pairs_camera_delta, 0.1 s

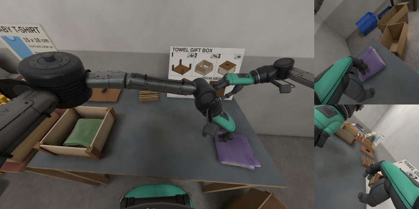R 299 -48 511, -35 58 74, -92 -38 -13, 43, tips 15 18 124, 24 76 125, 6 76 125, -10 40 66, -22 39 60. L 216 123 404, -3 68 73, -98 -16 11, 43, tips 15 -18 124, 24 -76 125, 7 -76 125, -10 -40 66, -21 -39 59. Base. Head -3 40. Camera 487, 1 -67 -74

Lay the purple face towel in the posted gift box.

R: position x=+0 y=+0 z=+0 grip=-1 thumb thumb_x=+0 thumb_y=+0 thumb_z=+0 index index_x=+0 index_y=+1 index_z=+0 middle middle_x=+0 middle_y=+1 middle_z=+0 ring ring_x=+0 ring_y=+0 ring_z=+0 little little_x=+0 little_y=+0 little_z=-1 | L: position x=+51 y=+9 z=+5 rotation rx=+0.6 ry=+0.8 rz=-0.1 grip=-1 thumb thumb_x=+0 thumb_y=+0 thumb_z=+0 index index_x=+0 index_y=+0 index_z=+0 middle middle_x=+0 middle_y=+0 middle_z=+0 ring ring_x=+0 ring_y=+0 ring_z=+0 little little_x=+0 little_y=+0 little_z=+0 | base forward=+0 left=+0 turn_left=+0.0
